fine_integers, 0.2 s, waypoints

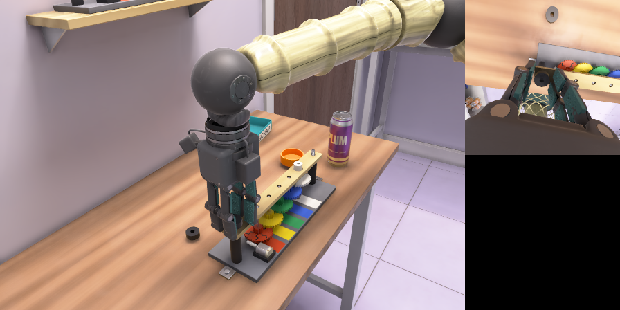R 637 158 108, 0 0 -100, 2 -100 0, 35. Camera 294 456 488, 65 -57 -50, -69 -72 -6
63699,15847,10760,31378,268,20,3549

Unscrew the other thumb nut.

63676,15918,10942,30573,-7064,2,3552
